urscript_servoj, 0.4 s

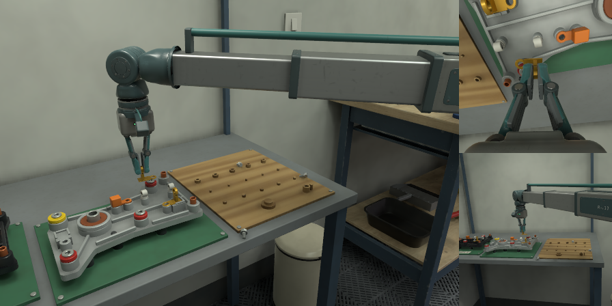R joints 44 92 207 207 0 -92 55, 677 -609 119, -1 0 -100, 99 -15 0, 5. Torso joints 657. Base. Camera 916 139 464, -50 -78 -38, -84 55 -1
servoj([0.7693, 1.6019, 0.207, 0.207, -0.0066, -1.6032, 0.9559])
rq_move(241)
set_torso([0.657])
set_base([0.000, 0.000, 0.0000])

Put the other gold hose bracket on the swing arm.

servoj([0.6411, 1.6038, 0.237, 0.237, -0.0041, -1.6052, 1.9651])
rq_move(255)
